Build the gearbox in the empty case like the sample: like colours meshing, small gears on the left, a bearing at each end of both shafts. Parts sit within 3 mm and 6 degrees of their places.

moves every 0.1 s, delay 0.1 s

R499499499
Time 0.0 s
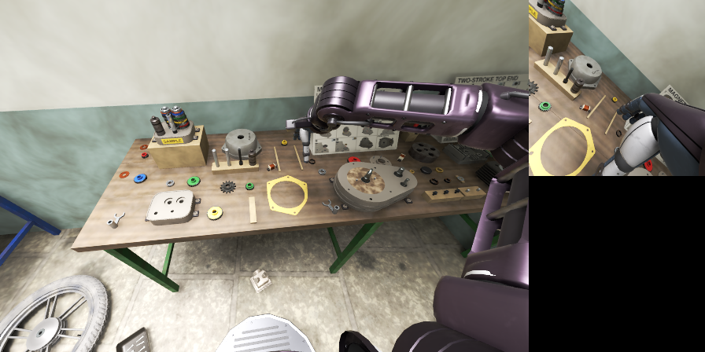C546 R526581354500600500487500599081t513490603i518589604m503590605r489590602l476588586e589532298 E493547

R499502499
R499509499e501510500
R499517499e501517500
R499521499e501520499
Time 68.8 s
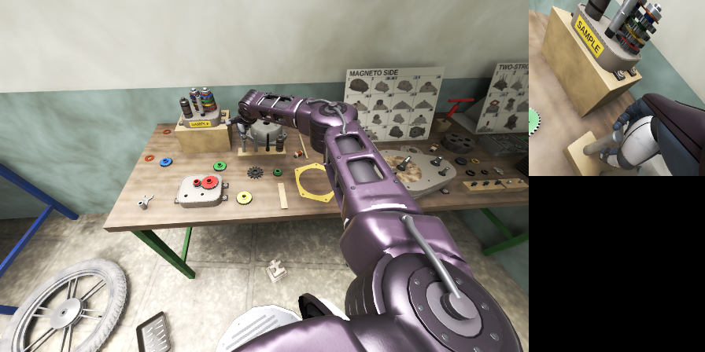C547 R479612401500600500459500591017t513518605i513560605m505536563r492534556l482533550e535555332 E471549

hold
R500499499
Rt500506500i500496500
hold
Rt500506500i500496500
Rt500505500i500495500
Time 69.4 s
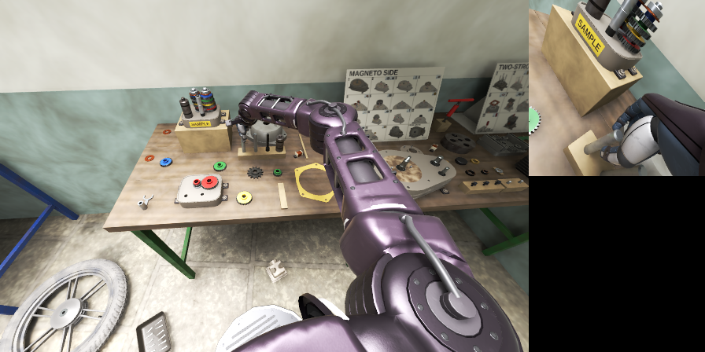C547 R479612401500600500459500591011t513523605i513557605m505536563r492534556l482533550e535555332 E471549

Rt500505500
Rt499505500i500495500
Rt499505500i500495500
Rt500502500i500499500
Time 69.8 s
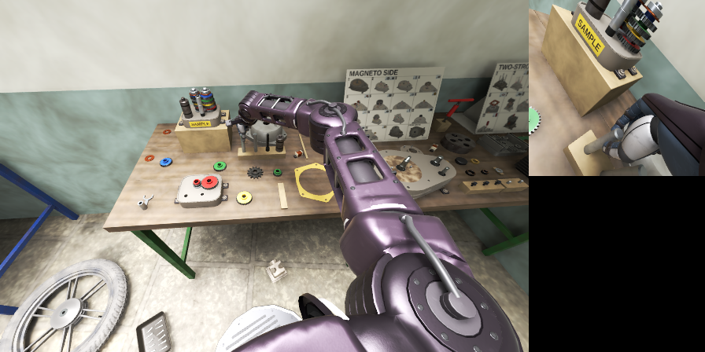C547 R479612401500600500459500591005t513528605i513553606m505536563r492534556l482533550e535555332 E471549

Rt501507498i501494498m500500499r500500499l500500499
Rt502513495i502489496m500500497r500500497l500500498
R499496498t502516494i503485495l501500498
R499478498t502515494i502486495m500500497l501500498
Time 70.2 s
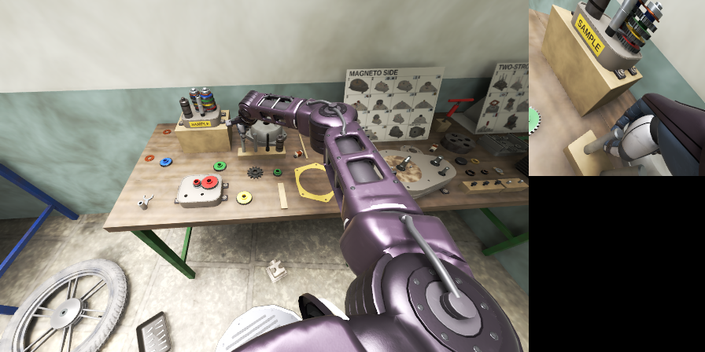C547 R479612401500600500459500591003t513529605i513552605m505537561r492534554l482533549e535555332 E471549

R498459495t502515494i502484494m500500497r500500498l501501498
R491456483500496500500t502515495r500500498e509475500
R483467470500491500500m500500497r500500498l500500498e511478499
R477482459500487500500e512487499
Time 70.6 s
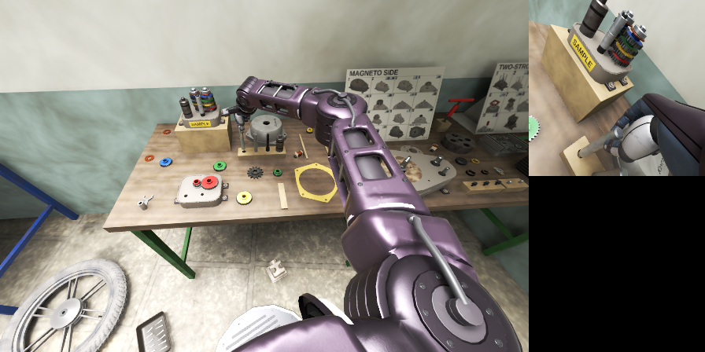C547 R477599397500600500456500590002t513530604i513552605m505537558r492534552l483534547e539547332 E471549

R474493454500485500500i503485495m500500497r500500498l500500498e510494499
R472497452499484500500e505494499
R471498451499484500500
R471498451500484500500m500501498r500501498l500501498
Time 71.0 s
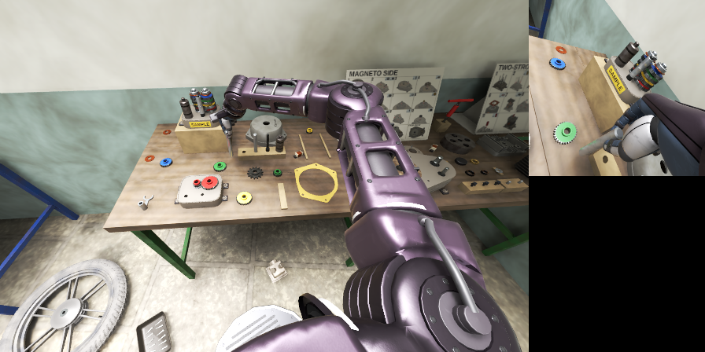C547 R466596379500600500438500579002t513530605i514552606m505537555r492533550l482534545e541544331 E471549

R472498451500484500500
R473498452500485500500
R474498455499486500500
R483498469499490500500r499501499
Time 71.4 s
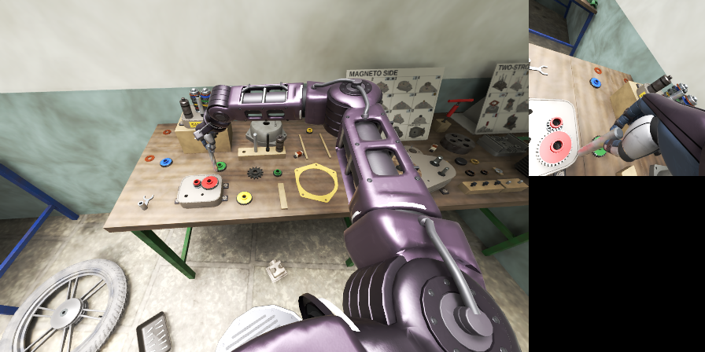C547 R455595360500600501423500564003t513530605i514552606m505538553r492534548l482535543e538544332 E471549

R493499487
hold
hold
hold
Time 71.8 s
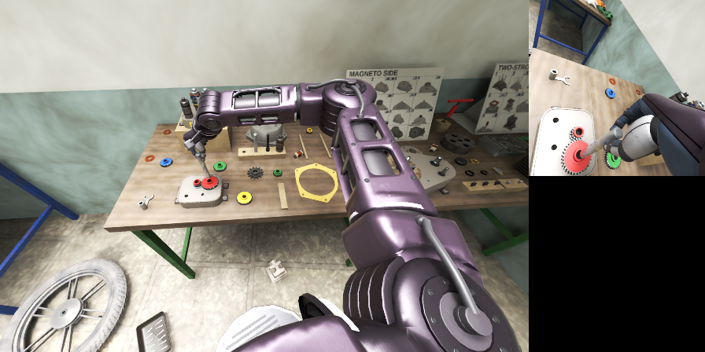C547 R452595355500600500419500559003t513530605i514552606m505538553r491535547l482535543e538544332 E471549

R502504499500500503500
R504509500499500506500t503515494r500501499e511507500
R504507500499500505500e512505499
Re504501500
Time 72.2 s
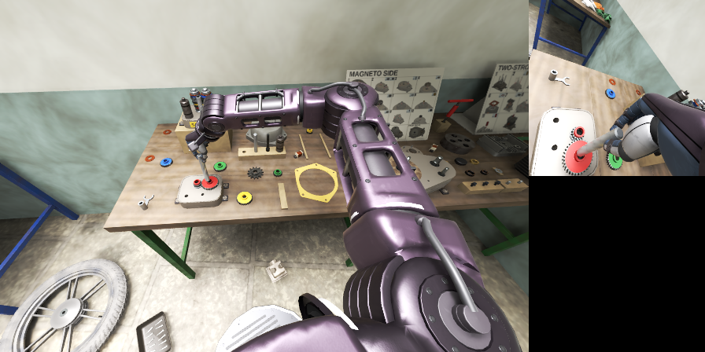C547 R453598356495600499419497559003t513530605i514552606m505538553r491535547l482535543e541546332 E472549

hold
R499498499
hold
R500501499502500500500
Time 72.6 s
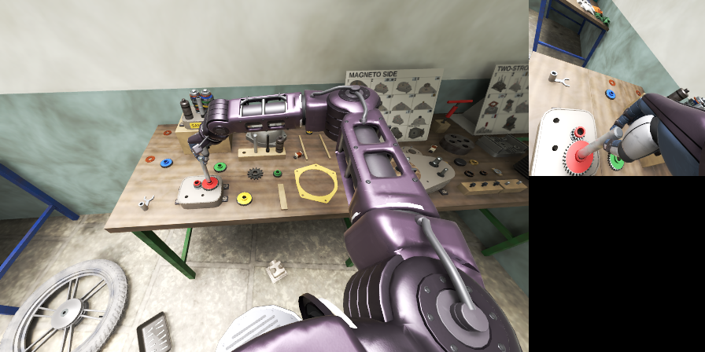C547 R453599356495600499419496559003t513530604i514552606m505538553r491536547l482535543e541547332 E471549

R500503498505500499500
R500505497505500499500
R499505497503500500500
R499504498
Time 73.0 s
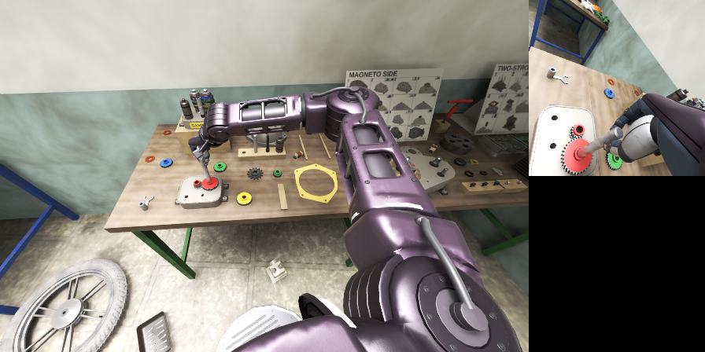C547 R453601355495600504419494558003t513530604i514552606m505538553r491536547l482535543e541548332 E471549

hold
Rt504515495
hold
hold
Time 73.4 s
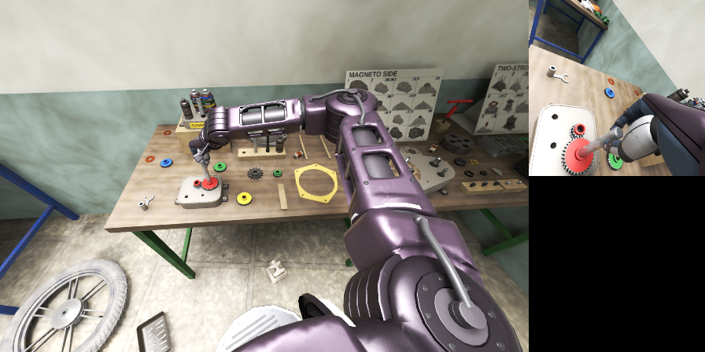C547 R453602355495600504419494558003t514530604i514552606m505538553r491536547l482535543e541548332 E471549

R499505499
R499512499
R499518499
R500519499
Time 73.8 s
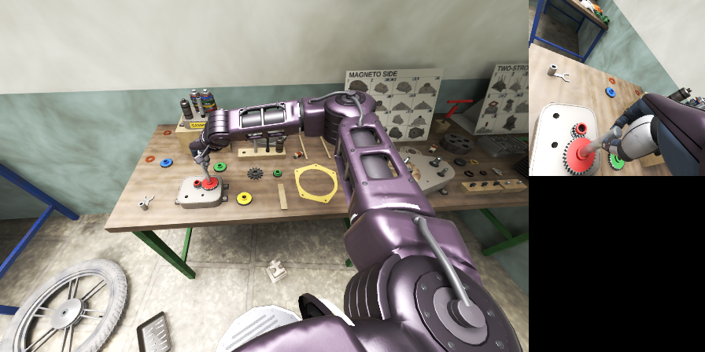C547 R453605356495600504419494558003t516530605i514552606m505538553r491536547l482535543e540551332 E471549

R500517498t500515495
R500513498
R499508499
hold
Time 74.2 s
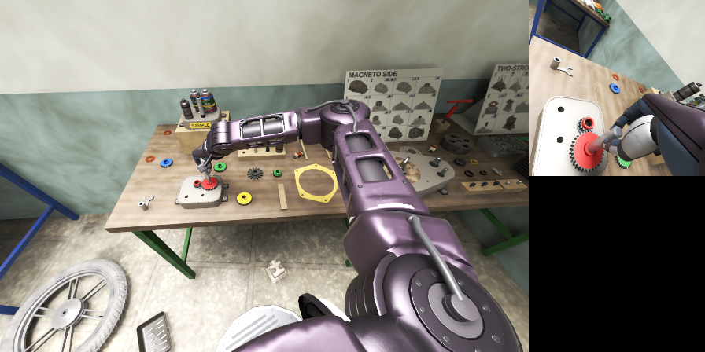C547 R453611355495600504419494558003t515530605i514552606m505538553r491536547l482535543e540554332 E471549

hold
Rt501511496i501488496
Rt500504499i500496499
Rt500499500i500501500
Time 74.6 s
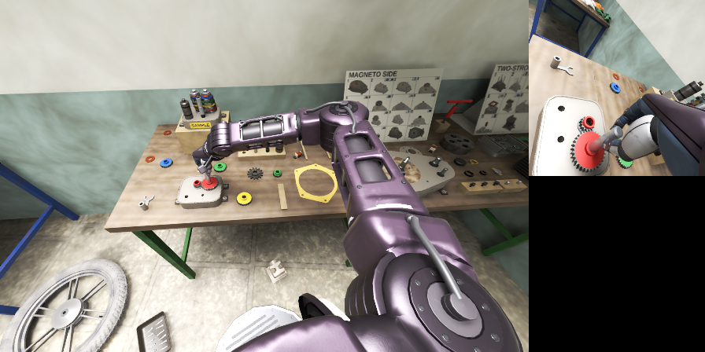C547 R453611356495600504419493558003t515529605i514552606m505538553r491536547l482535543e540554332 E471549

Rt500497500i500503500
Rt500495500i500505500
Rt499492500i499506500m500499504r500499503l500500502
R500499498t499494500i499502500m500499506l500499503
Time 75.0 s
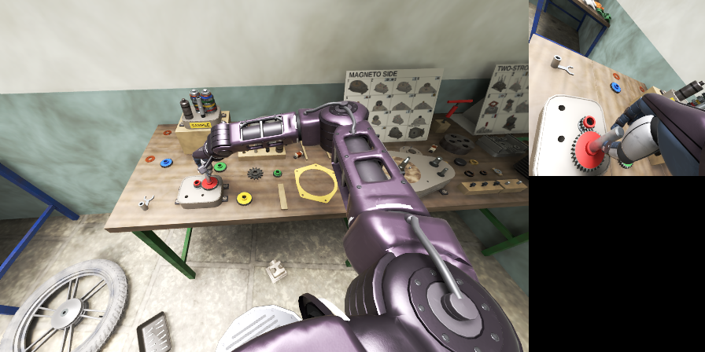C547 R453612356495600504419494558010t514525605i514557606m505537554r491536547l482535543e540554332 E471549

R500499498t499497500m500499506r500498506l500498505
R500498499m500500505r500499503l500499503
R500494499m500500502l500500503
R500486499m500500502r500500502l501500501e501490501
